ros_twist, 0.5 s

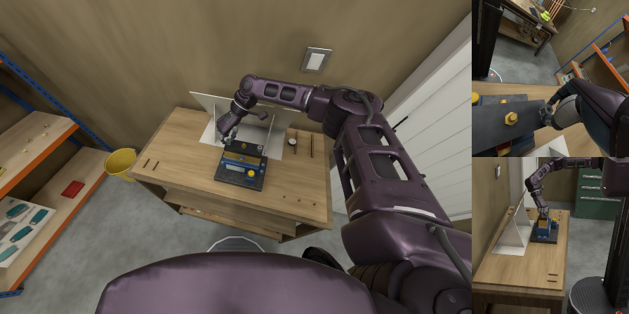R 490 26 195, 0 0 -100, -50 86 0, 6, tips 13 27 104, 13 54 105, 6 37 61, -9 34 55, -18 33 49. Base. Head 0 57. Camera 121 -1 653, 54 0 -84, 0 -100 0

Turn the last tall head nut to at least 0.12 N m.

twist: {linear: {x: -0.002, y: -0.002, z: -0.001}, angular: {x: 0.00, y: -0.01, z: -1.32}}
gripper: {position: 0.000}
thumb: {thumb_x: 0.001, thumb_y: 0.008, thumb_z: -0.003}
index: {index_x: 0.001, index_y: -0.007, index_z: -0.002}
middle: {middle_x: 0.000, middle_y: 0.000, middle_z: -0.008}
ring: {ring_x: 0.000, ring_y: 0.000, ring_z: -0.005}
little: {little_x: 0.001, little_y: 0.000, little_z: -0.005}
cmd_vel: {linear: {x: 0.000, y: 0.000}, angular: {z: 0.000}}
head: {pan: 0.00, tilt: 0.00}
